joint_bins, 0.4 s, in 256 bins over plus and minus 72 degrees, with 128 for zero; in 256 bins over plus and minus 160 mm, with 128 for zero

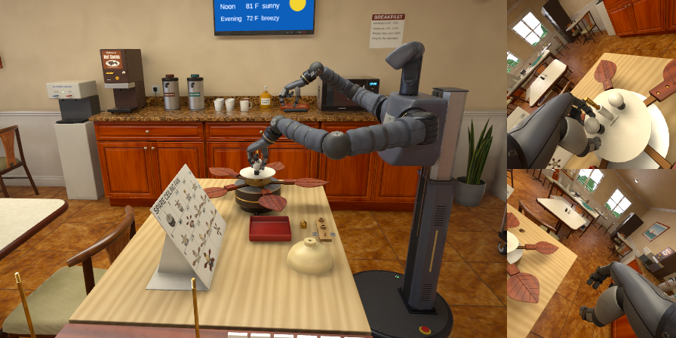R joints 113 77 -83 111 79 -77 35, 520 -370 1174, 17 0 -99, 99 0 17, 41, tips 15 19 125, 24 75 125, 6 75 125, -10 40 66, -22 39 60. L joints 83 23 -81 80 60 -64 41, 663 37 965, 0 -2 -100, -94 34 -1, 22, tips 10 -21 125, 19 -71 126, 7 -45 69, -10 -41 62, -22 -40 56. Torso joints 672. Base. Camera 573 1484 1437, 7 -95 -32, -100 -7 -1

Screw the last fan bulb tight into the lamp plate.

128 128 128 128 128 128 128 109 128 128 128 128 128 128 128 128 128 128 128 128 128 128 128 128 128 128 128 128 128 128 3 127 116 126 130 141 126 128 128 128 128 128 128 128 128 128 128 128 128 128
